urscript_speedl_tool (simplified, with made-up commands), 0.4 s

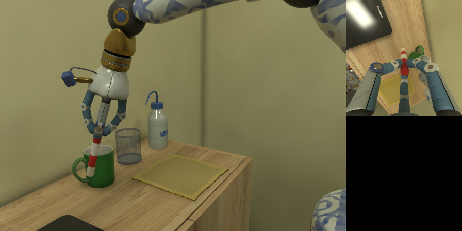R -169 200 616, -32 94 9, -13 -14 98, 11, tips 0 -13 146, 11 7 145, -13 8 146. Camera 389, 0 26 96, 100 1 0

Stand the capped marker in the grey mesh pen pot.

speedl(in_tool([-0.054, 0.269, -0.039, -0.40, 0.40, -0.44]), a=5)
rq_move(255)
set_thumb([0.000, 0.000, 0.000])
set_index([-0.001, 0.006, 0.003])
set_middle([0.002, 0.001, -0.001])
